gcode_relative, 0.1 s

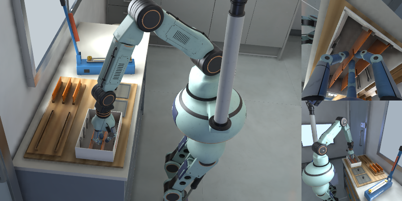R 402 208 62, 3 -3 -100, 100 -1 3, 17, tips 0 -16 147, 15 9 146, -14 8 146. Base. Camera 200 1283 1184, 1 -77 -64, -100 -7 7

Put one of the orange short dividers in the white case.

G91 G1 X-0.1 Y-0.5 Z8.9 A0.0 B0.0 C0.0 S17.0
